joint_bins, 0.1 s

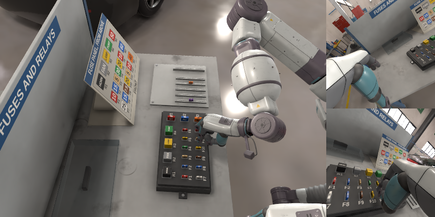R joints 150 40 -108 142 55 -108 131, 608 -121 83, 32 -9 -94, 80 -51 31, 0, tips 30 54 100, 26 60 154, 8 54 93. L joints 152 70 -68 136 -84 101 -114, 500 248 289, 0 0 -100, -100 0 0, 119, tips 22 14 152, 30 -130 154, 6 -130 154. Torso joints 279. Camera 740 411 905, 1 -63 -77, -100 -4 1

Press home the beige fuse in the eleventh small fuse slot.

127 129 128 128 128 127 129 0 128 128 128 128 127 127 128 128 128 128 129 128 128 128 128 128 255 128 128 128 128 128 128 128 128 128 128
